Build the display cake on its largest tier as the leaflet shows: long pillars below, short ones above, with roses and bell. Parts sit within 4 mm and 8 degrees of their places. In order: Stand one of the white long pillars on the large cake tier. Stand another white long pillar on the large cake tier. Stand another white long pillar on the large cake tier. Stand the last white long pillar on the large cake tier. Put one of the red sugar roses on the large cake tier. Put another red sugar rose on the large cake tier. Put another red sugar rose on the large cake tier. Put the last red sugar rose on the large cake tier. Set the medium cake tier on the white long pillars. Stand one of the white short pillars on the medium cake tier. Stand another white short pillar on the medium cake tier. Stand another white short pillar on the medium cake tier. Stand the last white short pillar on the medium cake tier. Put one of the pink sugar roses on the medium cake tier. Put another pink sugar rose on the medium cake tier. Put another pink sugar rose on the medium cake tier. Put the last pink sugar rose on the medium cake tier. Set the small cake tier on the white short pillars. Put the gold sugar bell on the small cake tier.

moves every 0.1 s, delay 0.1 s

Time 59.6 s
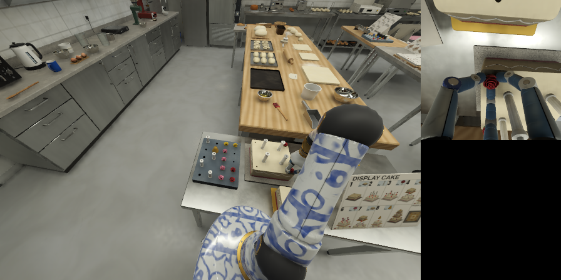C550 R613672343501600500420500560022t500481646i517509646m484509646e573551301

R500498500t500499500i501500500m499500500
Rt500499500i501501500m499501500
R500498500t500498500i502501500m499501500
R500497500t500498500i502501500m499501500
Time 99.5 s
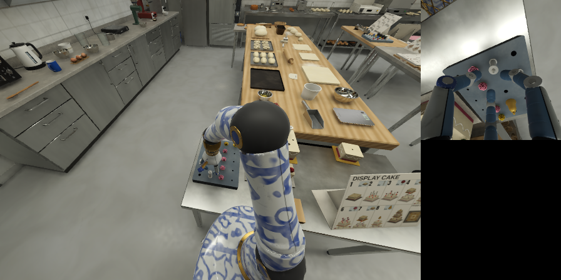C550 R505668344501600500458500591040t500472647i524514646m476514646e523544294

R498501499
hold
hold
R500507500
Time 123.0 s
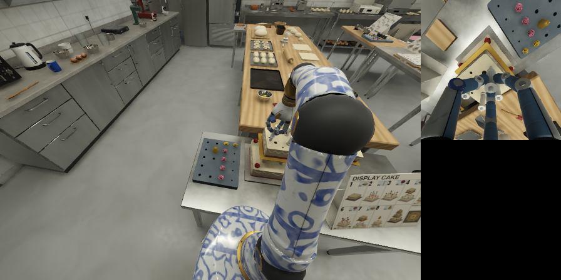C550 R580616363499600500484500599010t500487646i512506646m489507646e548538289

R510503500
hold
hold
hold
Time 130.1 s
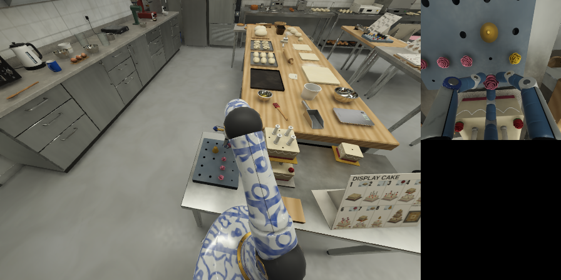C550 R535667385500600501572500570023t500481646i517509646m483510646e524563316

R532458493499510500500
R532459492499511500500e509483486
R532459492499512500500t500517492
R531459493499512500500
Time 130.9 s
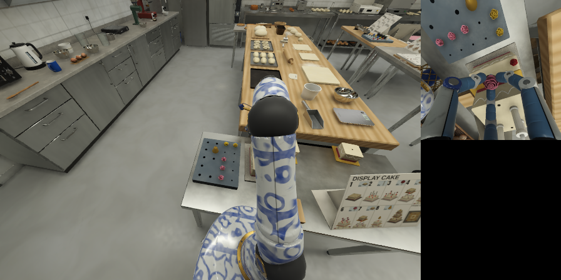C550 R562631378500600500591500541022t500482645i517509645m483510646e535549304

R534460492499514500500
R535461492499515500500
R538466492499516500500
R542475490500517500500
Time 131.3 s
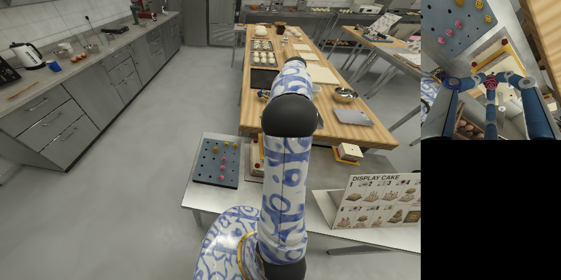C550 R579612374500600500598500518022t500482645i517509645m483510646e542546301

R546485490500518500500
R549493489500517500500
R549499489499516500500
R542506490500513499500
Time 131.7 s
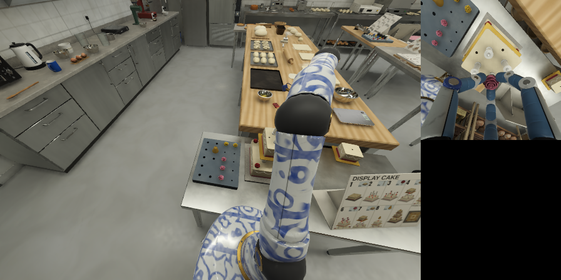C550 R597608369499600500600501495022t500482645i517509645m483510646e548547303

R531516493500509499500
R519528496
R510537498500502500500e499507508
R503533499
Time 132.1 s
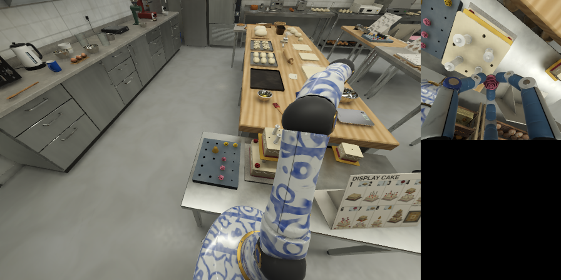C550 R609617367499600500599501484022t500482645i517509645m483510646e554550306

R499522500
R500511500
R500503500
hold
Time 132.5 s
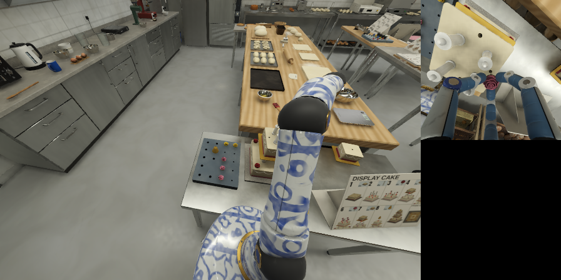C550 R609626366500600500599500483022t500482645i517509645m483510646e553552308

hold
R499504500i477489486
R499508500501500499500
R499509500
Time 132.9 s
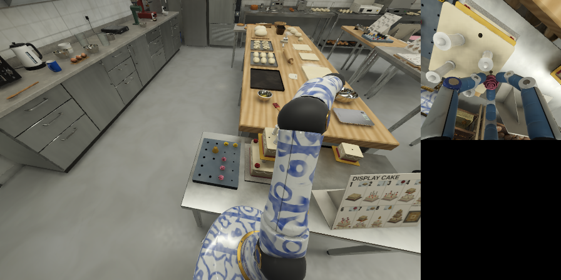C550 R609627366500600500599500483022t500482645i517509645m483510646e553552308

R499509499500500500500
R500510500
R500511500
R500510500
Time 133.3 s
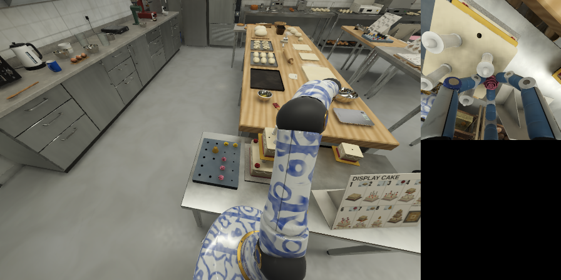C550 R609631366500600500599500483022t500482645i516509645m483510646e553552308

R500508500
hold
hold
hold
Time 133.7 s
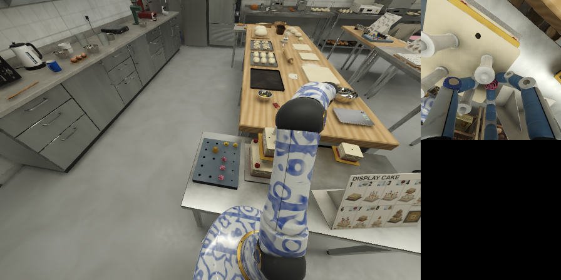C550 R609634366500600501599500483022t500482645i516509645m483510646e553553309

Rt500509496i488494494m512494494
R500499500t500501500i499500500m501500500
Rt500499500i501500500m499500500
R500498500t500498500i501501500m499500500
Rt500498499i501501499m499500499
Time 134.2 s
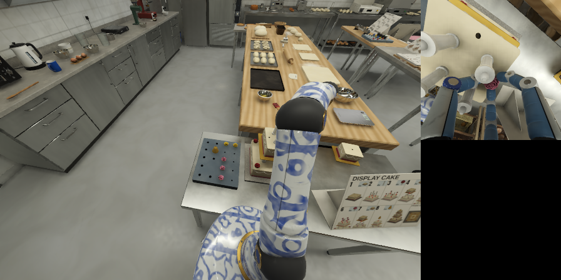C550 R609634366500600501599500483026t500480646i518510646m481511646e553553309

R500497500t500498500i502501500m498501500
R500491500t500494500i505503500m495503500
R500482499t500494501
R500469499
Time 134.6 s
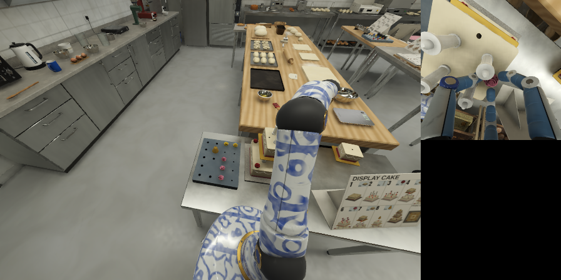C550 R609631366500600500599500483034t500476646i521512646m478513646e553552309

R497459500t500497501i502501501
R490459500
R480465501t500499500
R466480501
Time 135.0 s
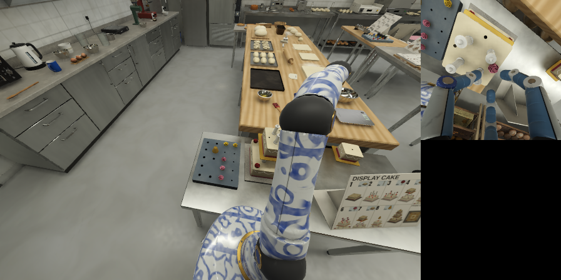C550 R604613367500600501599500483040t500472647i524514647m476514646e551548304

R456493502499499500500
R449501502499498500500
R447505502e475492487
R449512502500499501500m500500501e476495489
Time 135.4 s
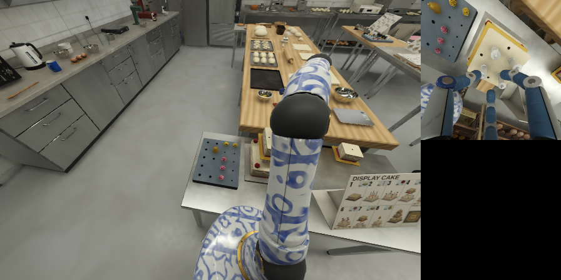C550 R586612368501600501599499485040t500472647i524514647m476514646e544544299

R452520502500498501500
R457529502
R461536502
R464540501500499500500
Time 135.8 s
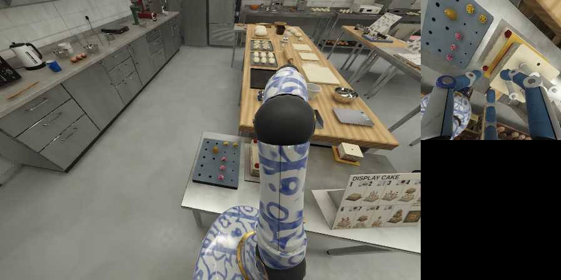C550 R567622369500600501599500487040t500472647i524514647m475514647e535542295

R466541501
R466541501500499500500
R467541501
R467541502500499501500
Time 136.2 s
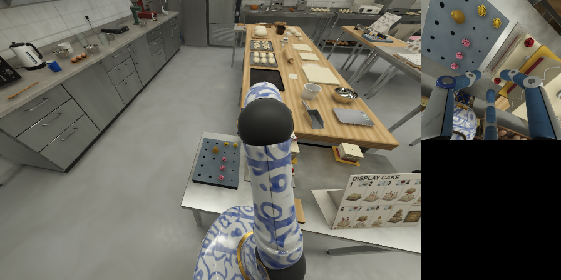C550 R552640370501600500599499488040t500472647i524514647m475514647e528545298

R467541502
R467541501500499500500
R467542501501499500500
R469539501
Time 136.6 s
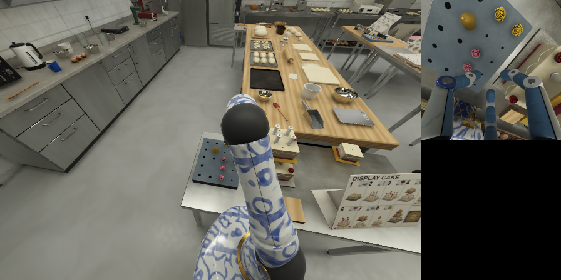C550 R537658371501600499599499489040t500472647i524514647m475514647e521551303

R471536501
R478527501500499500500
R486518501
R493508500
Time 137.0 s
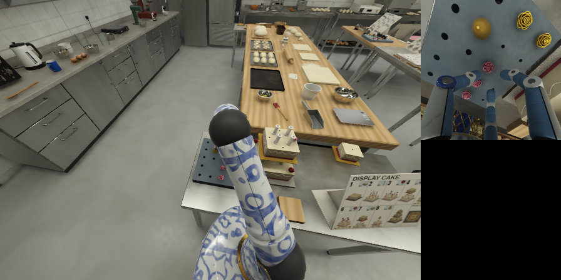C550 R527672371501600499600499490040t500472647i524514647m475514647e515559307

hold
hold
R500500500
R500501500
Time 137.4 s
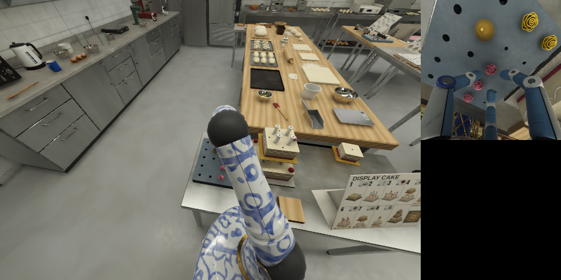C550 R525673371500600500600500490040t500472647i524514647m475514647e514560308

R501507500
R501515500e497508506
R501523500e496513509
R500526500e497514511
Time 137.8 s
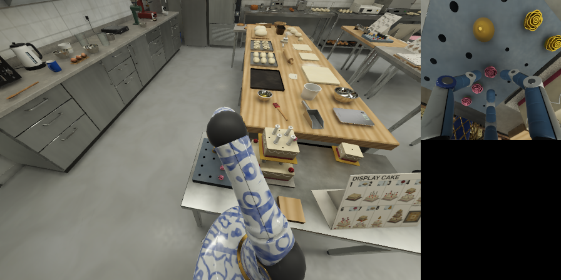C550 R526678371500600500600500490040t500472647i524514647m475514647e513561310

R500520500e499511508
R500513500e500506505
Re500503502
R500501500
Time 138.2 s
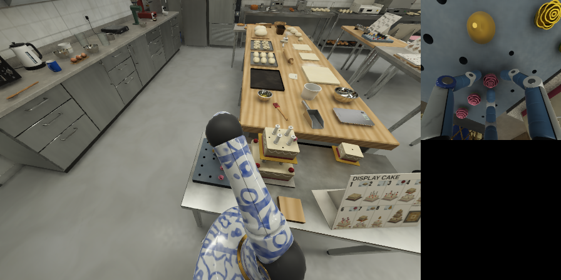C550 R526686371500600499600500490040t500472647i524514647m475514647e512566313

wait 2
R500500500t500505500i495497500m505497500
R500501500t500510500
Rt500505500i495497500m505497500
R500501500t500505500i495497500m505497500
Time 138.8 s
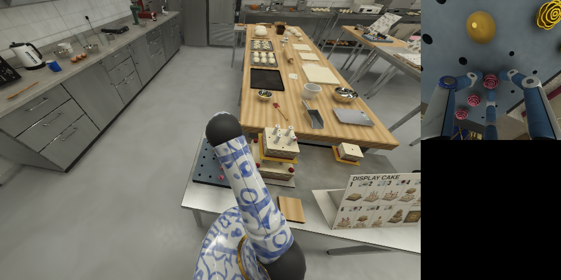C550 R526686371500600500600500490033t500476647i521512647m478513647e512567314

Rt500502499i496498498m504497498
R500498500t500509496i489494494m512493494
R500491500t500516493i481489489m520489489
R501483500t500519491i477487486m523487486
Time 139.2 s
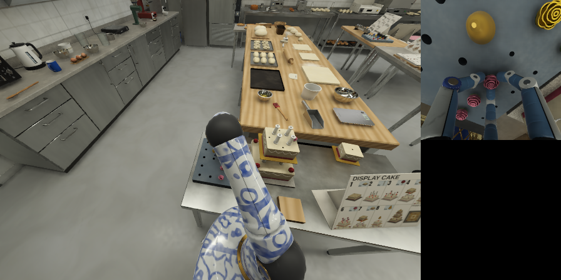C550 R526686371500600500600500490024t500480646i517510646m482510646e512567313

R507471501500501500500
R515462502500503500500
R523458503500504500500i479487487
R529458505500506500500
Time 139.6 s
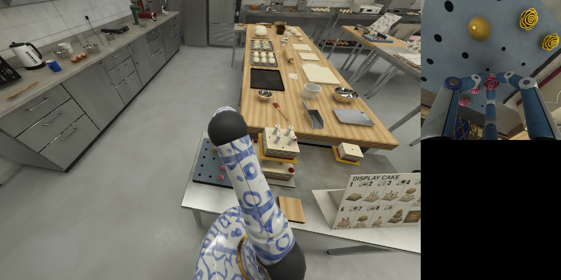C550 R530672372500600500599500488022t500482646i516510645m483510646e516558308

R532458506499507500500
R533459506499508500500
R533460506500509500500
R533460506500509500500
